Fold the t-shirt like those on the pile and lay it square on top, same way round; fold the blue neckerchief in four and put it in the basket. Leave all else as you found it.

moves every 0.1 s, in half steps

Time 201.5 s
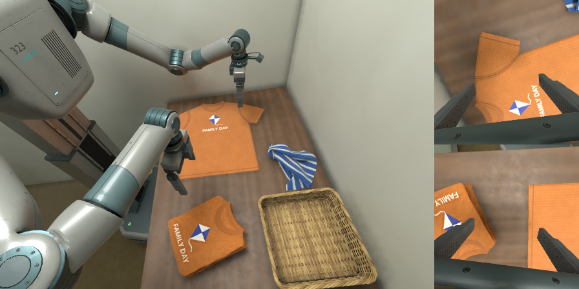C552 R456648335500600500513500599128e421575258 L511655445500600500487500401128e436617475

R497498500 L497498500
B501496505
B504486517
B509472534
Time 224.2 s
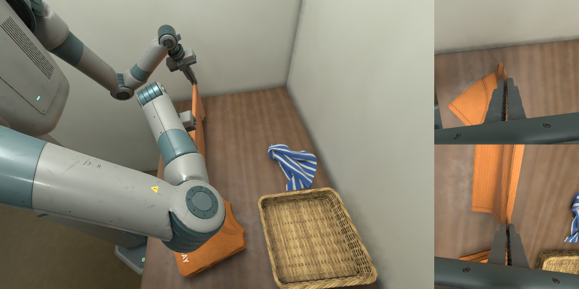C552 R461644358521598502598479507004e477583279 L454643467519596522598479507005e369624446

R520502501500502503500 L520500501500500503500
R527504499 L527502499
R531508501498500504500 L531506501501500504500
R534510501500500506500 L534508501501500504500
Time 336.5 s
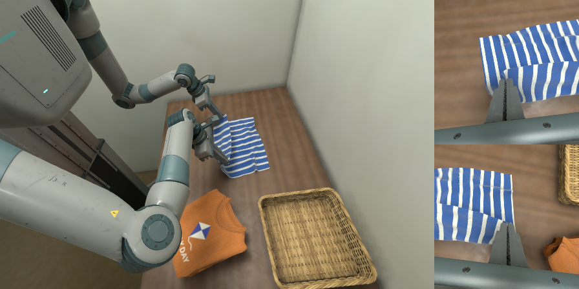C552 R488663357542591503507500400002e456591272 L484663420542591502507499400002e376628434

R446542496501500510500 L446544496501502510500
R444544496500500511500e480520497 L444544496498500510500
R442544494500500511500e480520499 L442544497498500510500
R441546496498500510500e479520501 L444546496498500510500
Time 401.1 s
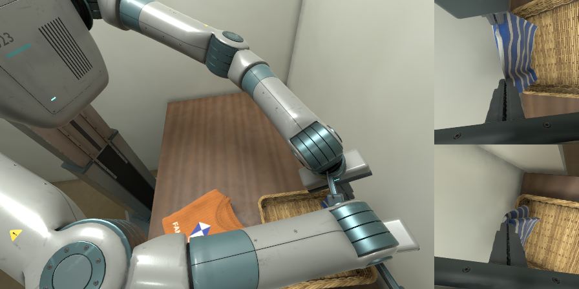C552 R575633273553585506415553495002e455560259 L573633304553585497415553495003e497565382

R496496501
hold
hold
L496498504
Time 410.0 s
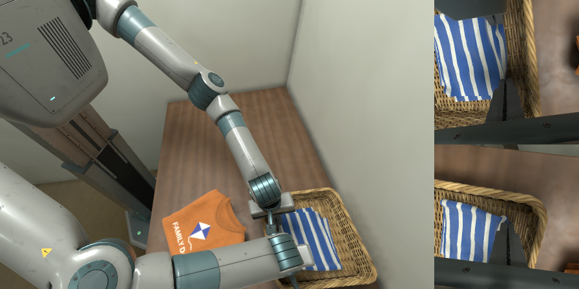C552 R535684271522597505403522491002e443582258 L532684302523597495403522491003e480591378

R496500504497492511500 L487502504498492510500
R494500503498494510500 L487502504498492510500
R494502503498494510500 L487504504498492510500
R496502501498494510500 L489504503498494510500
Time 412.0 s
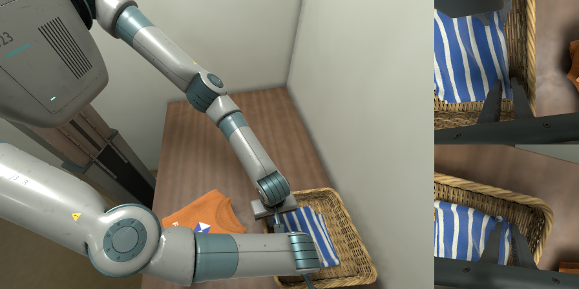C552 R536685272510599505402510483019e452580271 L530685302512599495402511483019e479589375

R497490503 L500492503
R496486504 L497486503
R496478504 L498480504
R496474501500500497500 L498474504500500497500
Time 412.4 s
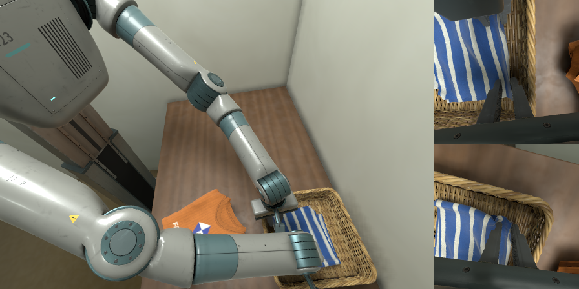C552 R536684272510599505402510483019e451580269 L530684302512599495402511483019e480589376

R496468501 L500470503
R496466501500500497504 L499466501500500497504
R497462503502502496500 L500462503502502496500
R500460503502502493500 L504460504500502494505
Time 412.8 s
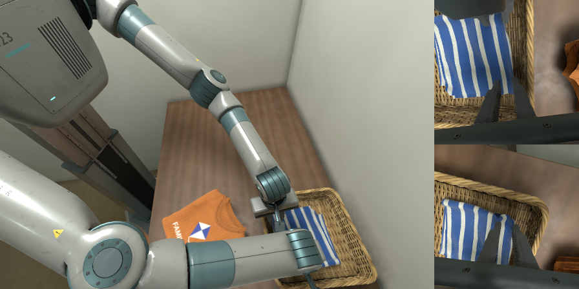C552 R536678272512599505402512483023e449578262 L530678302513599495402513483023e482589379

R503456503502502490500 L507456504502502490500e518484513
R506452503502502490505 L508454503502502490500
R507450504503504489500 L508452503502504487500
R506452503502504487500 L510454504502504487505
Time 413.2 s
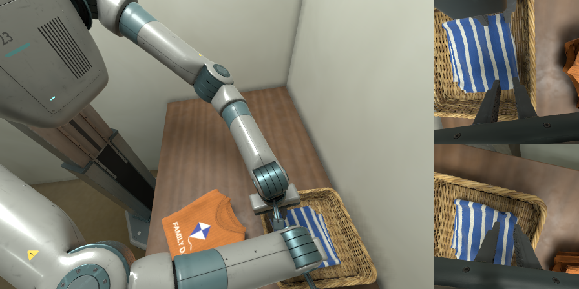C552 R537671272517598505403518485028e446575254 L532671303519598496403519485025e486587382

R504460502503504489500 L508462503502502490500
R503468503502502490500 L507470504502502493500
L503480503
R500490503500500497503 L501490501500502497500
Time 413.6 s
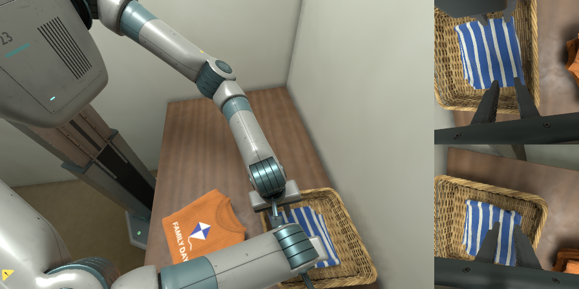C552 R538665272524597506404524487028e443573249 L533666303524597497404524487030e487585384

hold
hold
hold
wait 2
R500490508500500500509 L498490510500498500510
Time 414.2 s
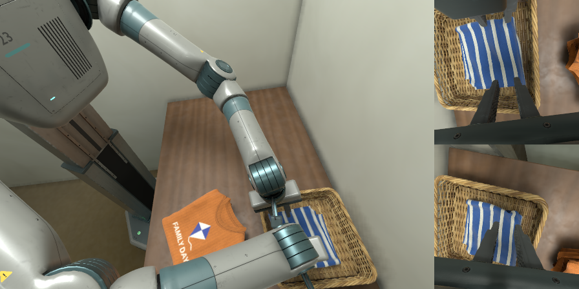C552 R538665272524597506404524487031e442573249 L533665303525597497404524487030e488585384

R502482514500498500519 L499480520500498500520
R506470524 L502470531499498499500
R508462531500496500510 L503464538499498499510
R509456538500496500500e524476513 L503458547497496500500
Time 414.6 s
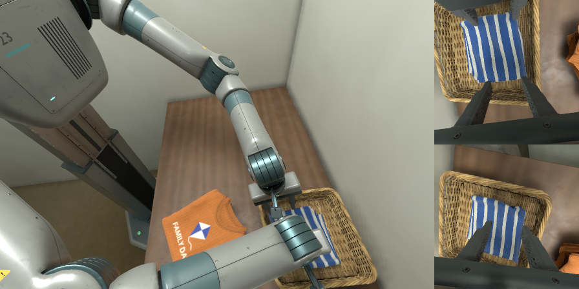C552 R539661275524597507404524485060e444572249 L534661307526597496404525486060e490585390

R510454543500494500510 L503456550499494501510
R509456544 L503456552499494501500
R506458547500494500509 L501458554499494501508
R503460552499494501500 L498460559
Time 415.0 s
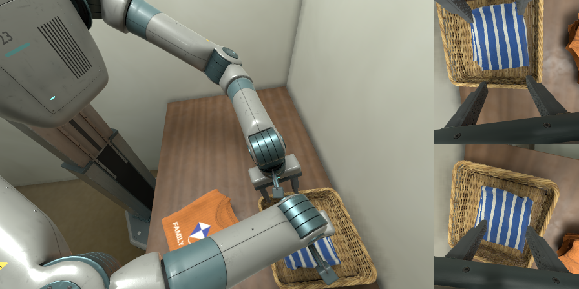C552 R541653283523597507405524482079e447568250 L535654316525597496405524482078e493584399

R501460557499492501508 L495460565497494500509
R498460565500492503500 L490460573497492503500
R495460568500490503508 L484460582497490503508
R492460576500490506500 L476460589496490504500
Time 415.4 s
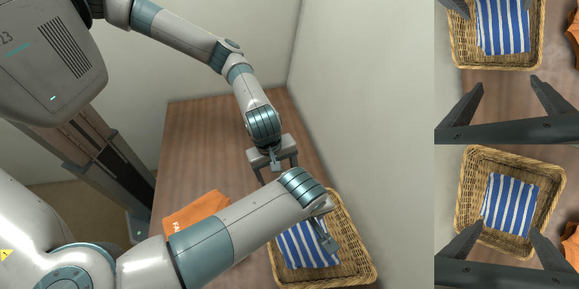C552 R541647294522597508405523477095e450565253 L533647329525597495405523477095e496584413

R492458582500490506508 L474462594497490506508e507494595
R489458585498488507500 L469462598496490507500
R488460586501488507509 L469462595496490507508
R487464582500488508500 L466462592496490507500
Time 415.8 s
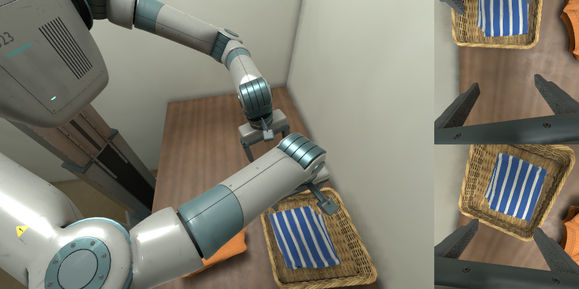C552 R540640308517598509406519471112e455562259 L528640345522597494406519471111e496583430

R488464577501490507508 L467466590497490506509
R487468570500490506500 L470470581497490506500
R487474562500490506508 L470474573497490506508
R489478552500492506500 L477478557
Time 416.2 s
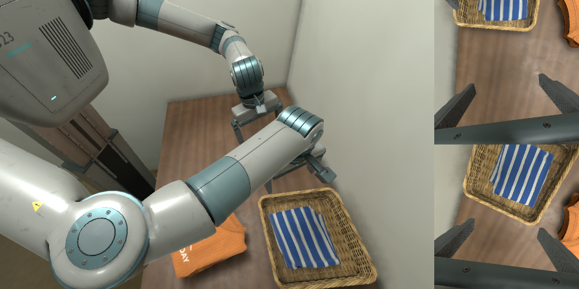C552 R538635320512599510408515465128e459559265 L524635359520598492408516465128e494582445

R492482538 L479484545498494504500
R494488522500496503500 L487490527
R494494508500498500500
hold
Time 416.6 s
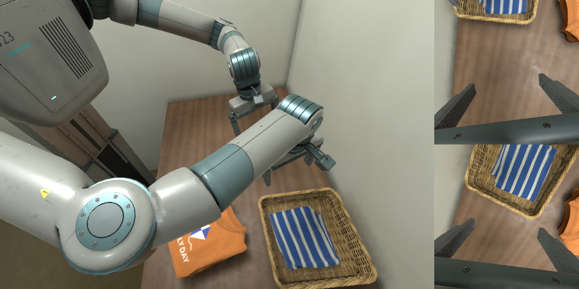C552 R538634325511599510408514463128e461558269 L522634364518598492408514463128e493581451

hold
hold
hold
L497498500
R497498497
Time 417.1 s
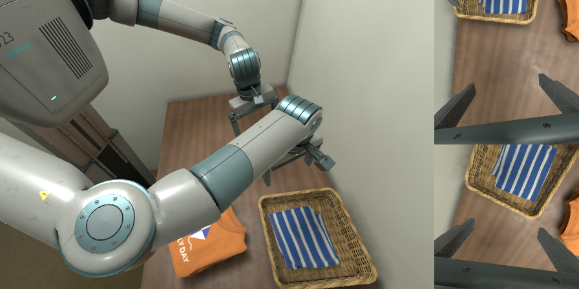C552 R538634325511599510408514463128e461558269 L522634364518598492408514463128e493581451

L497498497
hold
hold
hold
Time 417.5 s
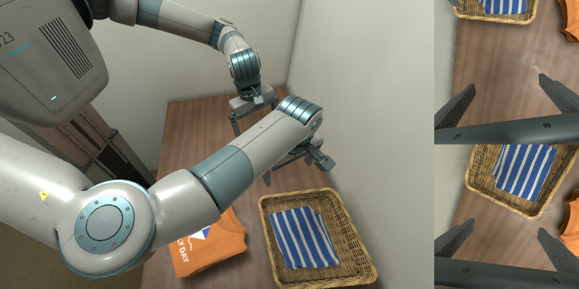C552 R538634324511599510408514463128e461558268 L522634364518598492408514463128e493581451

R496498498
hold
hold
hold
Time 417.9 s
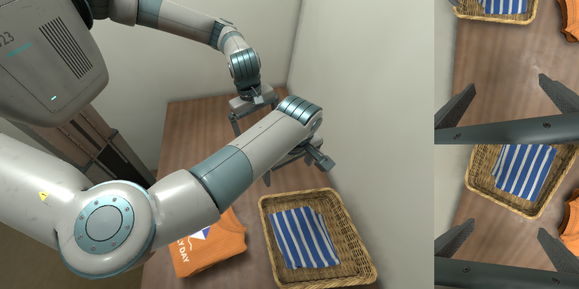C552 R538634324511599510408514463128e460558268 L522634364518598492408514463128e493581451

hold
hold
hold
hold
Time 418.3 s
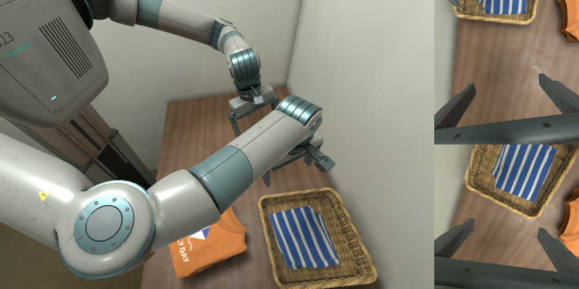C552 R538634324511599510408514463128e460558268 L522634364518598492408514463128e493581451

done
